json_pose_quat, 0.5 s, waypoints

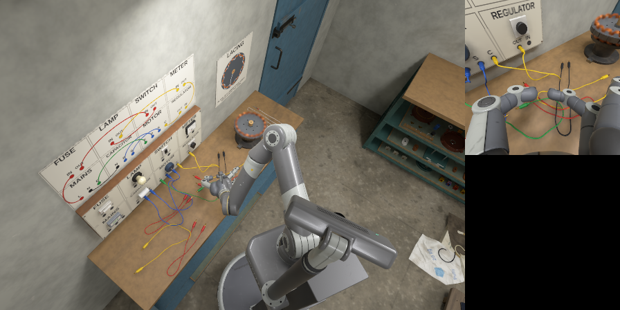R 567 147 973, 85 -5 -53, -12 -99 -10, 16, tips 0 -21 158, 30 125 157, 0 19 160, -30 124 157. Base. Camera -119 443 2381, 47 -26 -85, -38 -92 7
{"arm": {"position": [0.567, 0.147, 0.973], "rotation": [0.014, -0.872, 0.074, -0.483], "gripper": 0.016, "thumb": [0.000, -0.021, 0.158], "index": [0.030, 0.125, 0.157], "middle": [0.000, 0.019, 0.160], "ring": [-0.030, 0.124, 0.157]}, "base": [0.000, 0.000, 0.000]}

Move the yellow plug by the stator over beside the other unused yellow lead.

{"arm": {"position": [0.608, 0.017, 0.960], "rotation": [-0.150, -0.846, 0.314, -0.404], "gripper": 0.017, "ring": [-0.030, 0.125, 0.157]}}
